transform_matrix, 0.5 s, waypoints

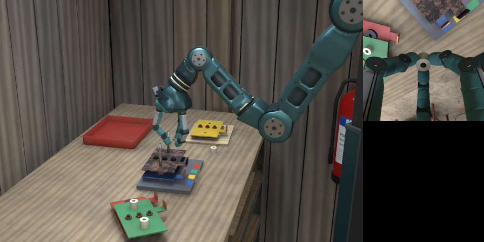R 391 -310 1026, 0 -1 -100, -92 40 0, 17, tips 0 -18 151, 15 8 151, -14 8 151. Base. Camera 1003 840 1555, -45 -82 -34, -87 49 0
matrix: -0.402 -0.916 0.000 0.391 -0.916 0.402 -0.007 -0.310 0.006 -0.003 -1.000 1.026; gripper: 0.017; thumb: 0.000 -0.018 0.151; index: 0.015 0.008 0.151; middle: -0.014 0.008 0.151
base: 0.000 0.000 0.000

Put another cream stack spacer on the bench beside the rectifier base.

matrix: -0.301 -0.954 0.004 0.392 -0.954 0.301 0.001 -0.242 -0.003 -0.004 -1.000 0.969; gripper: 0.003; thumb: 0.000 -0.014 0.150; index: 0.010 0.005 0.148; middle: -0.009 0.005 0.149
